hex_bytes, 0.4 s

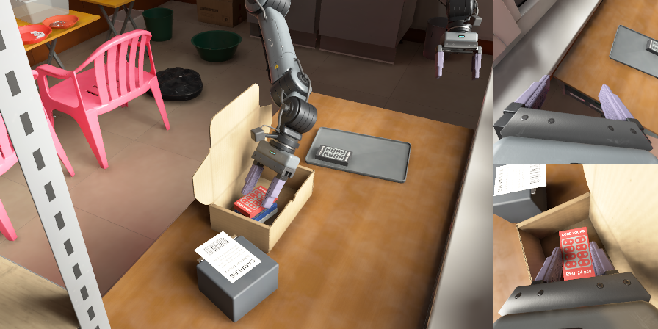R 20 699 815, -44 78 -44, -71 -1 70, 53. L 623 614 1267, -9 74 -66, -99 0 13, 94. Base. Camera 761, 0 60 80, 100 1 0

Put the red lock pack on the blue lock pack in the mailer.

7CC7F984D80A81380D45E800800800800800800000800800800
